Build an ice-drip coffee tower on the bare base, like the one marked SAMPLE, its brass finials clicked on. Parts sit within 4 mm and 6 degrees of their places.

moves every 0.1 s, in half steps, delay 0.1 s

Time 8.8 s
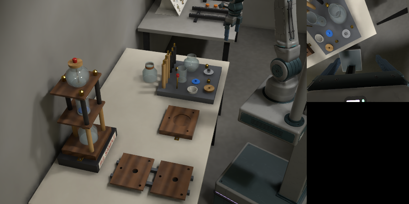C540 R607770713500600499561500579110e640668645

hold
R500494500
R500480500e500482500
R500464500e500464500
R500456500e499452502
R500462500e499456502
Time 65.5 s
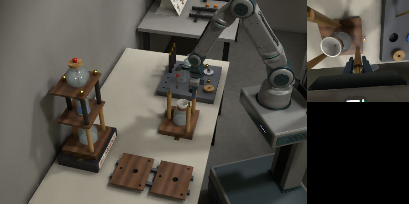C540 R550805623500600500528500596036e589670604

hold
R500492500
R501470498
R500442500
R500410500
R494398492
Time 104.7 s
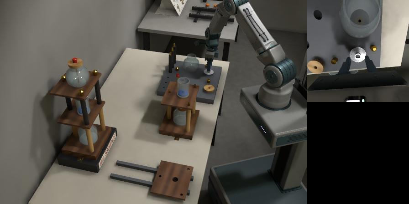C540 R579824710500600500529500596044e595694659

R500524500
R500516500
R500514500
hold
hold
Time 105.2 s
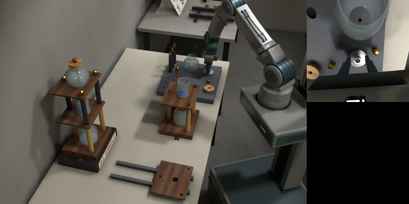C540 R579829710500600500529500596044e593698661

hold
R500500500500500500471
hold
hold
hold
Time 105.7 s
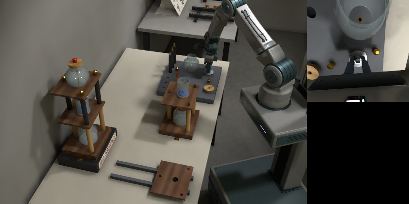C540 R579829710500600500529500596021e593698662

hold
R500500500500500500493
R500500500500500500504
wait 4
R498478499
R497452495
R489428474
R478420449500498500500
R465424429
R461432415500496500500
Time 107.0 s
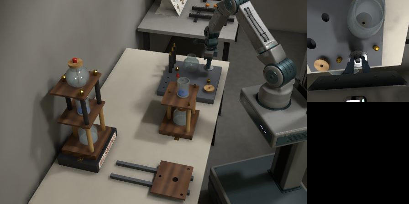C540 R577817706500600500529500596021e594689654

R461440409498494499500
R460442411498494499500
R460442411498496499500
R458442410500496500500
R458440410500494500500
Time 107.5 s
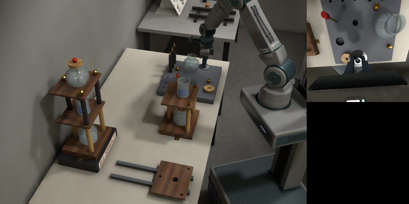C540 R567801684500600500525500597021e595675634

R458440410498494499500
R458442410498494499500
R458442410
R458442410500496500500
R460440411500494500500
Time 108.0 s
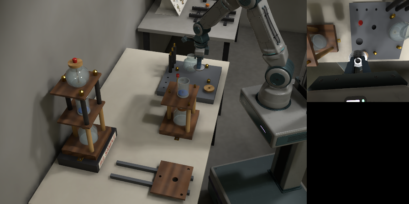C540 R557787661500600500521500598021e600665616

R460442411498494499500
R460442411498494499500
R458442410
R458440410500496500500
R459440408498494499500
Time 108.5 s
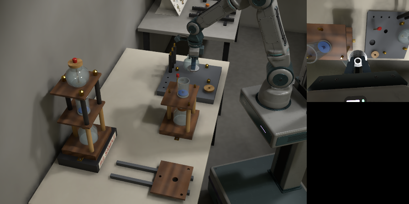C540 R547772639500600500516500599021e609660605

R458442410498494499500
R460442411498494499500
R461448415
R466480427
R473516444500498500500
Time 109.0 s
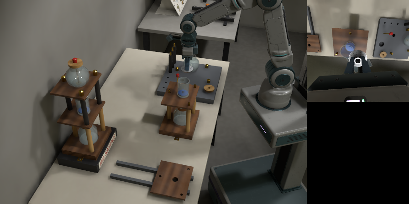C540 R536756615500600500512500599021e612659598

R485536466
R493534488
R500522500
R501512502
R500504500
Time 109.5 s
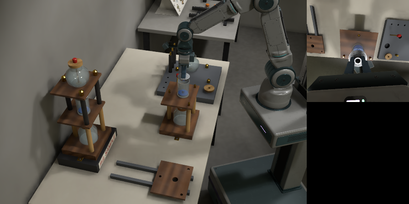C540 R533763609501600500511500599021e608660597

hold
hold
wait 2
R500502500
R500506500501500498500
R500508500
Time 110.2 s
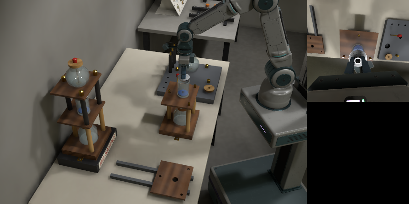C540 R533764609501600500511500599021e608660597

R500510500
R502510501
R502512501
R500512500
R498512499
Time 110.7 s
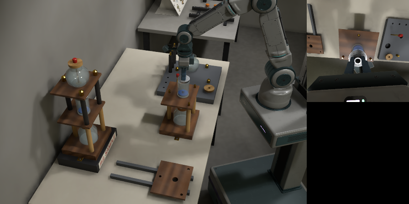C540 R534766609501600500511500599021e606661597

R500510500
R500510500
R500508500
hold
R500500500
